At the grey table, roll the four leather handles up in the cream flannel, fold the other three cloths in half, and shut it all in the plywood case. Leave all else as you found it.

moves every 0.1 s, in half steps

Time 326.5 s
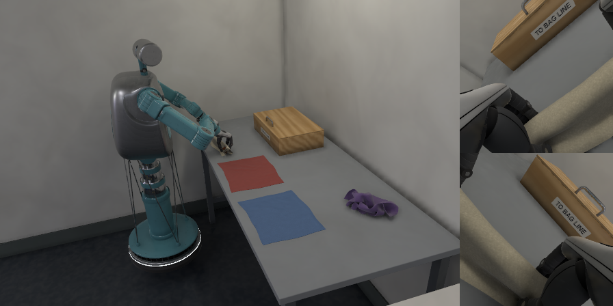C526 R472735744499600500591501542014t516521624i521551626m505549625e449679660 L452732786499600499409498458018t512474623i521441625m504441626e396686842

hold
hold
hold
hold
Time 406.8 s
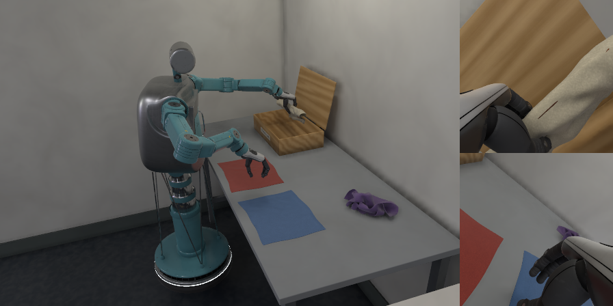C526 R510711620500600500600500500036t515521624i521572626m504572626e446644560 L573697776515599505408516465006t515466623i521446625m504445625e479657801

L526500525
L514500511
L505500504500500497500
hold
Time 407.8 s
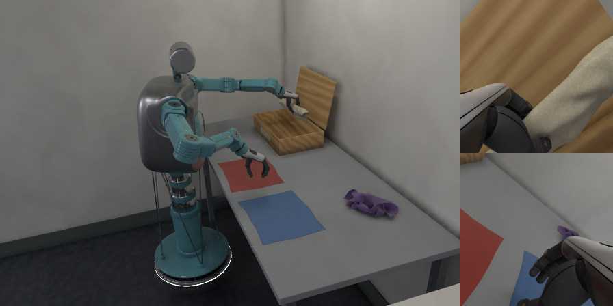C526 R510711620500600500600500500036t515521624i521572626m504572626e446644560 L577697780517598506408518464006t515466623i521446625m504445625e480657800

hold
hold
L504508501
L509516502
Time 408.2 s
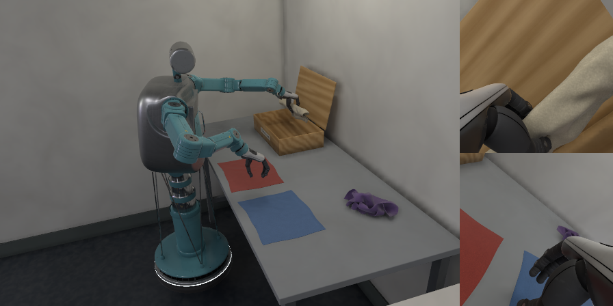C526 R510711620500600500600500500036t515521624i521572626m504572626e446644560 L578698780516598506408518464006t515466623i521446625m504445625e480657800

L512526504500500503500
L516528505
L518532506
L517532508
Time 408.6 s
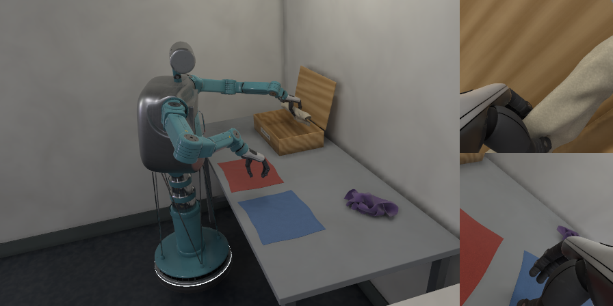C526 R510711620500600500600500500036t515521624i521572626m504572626e446644560 L581705781515599506408516464006t515466623i521446625m504445625e482659797

L514532505499500502500
L510534503
L509536502
L506536502500500500500
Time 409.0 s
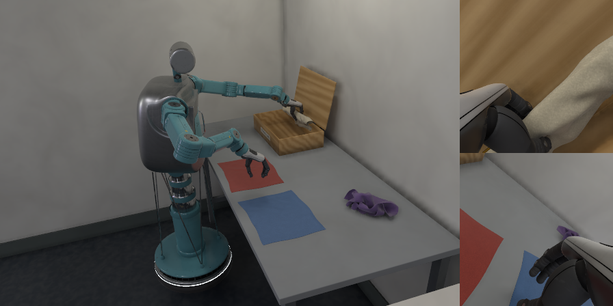C526 R510711620500600500600500500036t515521624i521572626m504572626e446644560 L583712782514599505408515464006t515466623i521446625m504445625e484662793

L504534501
L502536501499500502500
L500538500
L498536499
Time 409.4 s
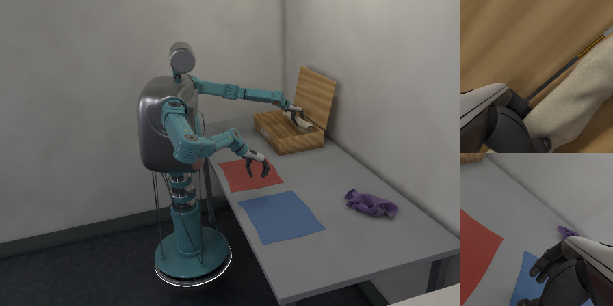C526 R510711620500600500600500500036t515521624i521572626m504572626e446644560 L584720782513599505408514464006t515466623i521446625m504445625e484665790

L494534498500500503500
L487532498499500504500e498506499
L482528494499500504500e492504507
L476524495498500503500
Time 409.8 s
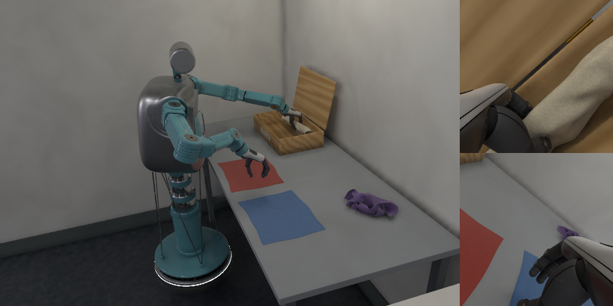C526 R510711620500600500600500500036t515521624i521572626m504572626e446644560 L580727781511599504407511464006t515466623i521446625m504445625e484667790

L473524492498500506500
L475524494498500506500
L482520494498500506500
L488514496
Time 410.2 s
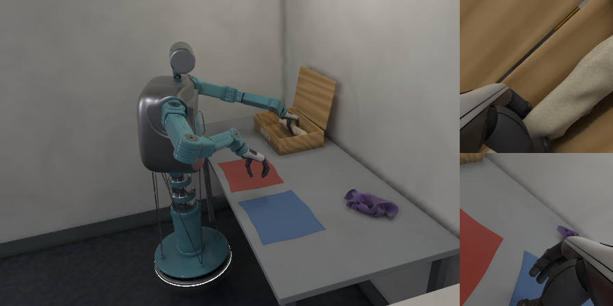C526 R510711620500600500600500500036t515521624i521572626m504572626e446644560 L576732780507600503407507464006t515466623i521446625m504445625e481669791

L494506498
hold
hold
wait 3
L500500500499500502500
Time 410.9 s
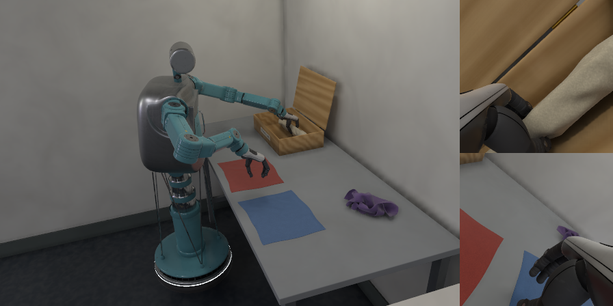C526 R510711620500600500600500500036t515521624i521572626m504572626e446644560 L575732780507600503407507464006t515466623i521446625m504445625e481669792

L500502500498500503500
L500502500499500504500
L500502500499500504500
L500502500
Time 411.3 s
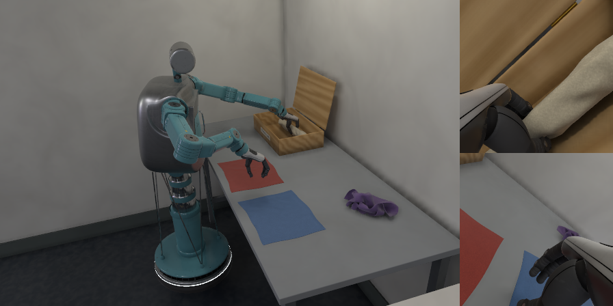C526 R510711620500600500600500500036t515521624i521572626m504572626e446644560 L575733780504600502407504464006t515466623i521446625m504445625e482669791

hold
hold
L502498501
L503500500t501494499i500502499m500499500
L503500500t500510501i500485502m500484502
